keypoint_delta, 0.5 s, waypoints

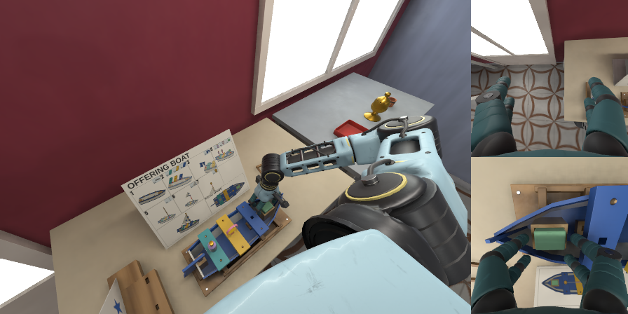R 109 661 330, -1 100 -1, -79 -1 -61, 61, tips 19 -38 131, 19 39 131, -19 32 131, -19 -39 130. L -568 260 -59, -37 89 28, 78 13 61, 112, tips 19 66 131, 19 -66 131, -19 -66 131, -19 66 131. Base. Camera 756, 0 76 65, 100 0 0

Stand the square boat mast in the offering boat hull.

R500487500494499494508500505t500503500i500496500m500502500r500504501 L501499501499502499499501499 B500500500
